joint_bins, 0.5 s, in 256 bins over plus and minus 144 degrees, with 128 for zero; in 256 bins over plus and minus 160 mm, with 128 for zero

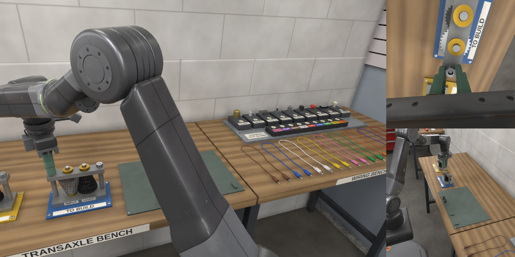R joints -41 43 61 0 76 116, 553 337 116, 0 0 -100, -97 -25 0, 16. Torso joints 429. Base. Camera -138 215 564, 82 -36 -45, -38 -92 6

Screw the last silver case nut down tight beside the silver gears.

128 128 128 128 128 167 0 128 128 128 128
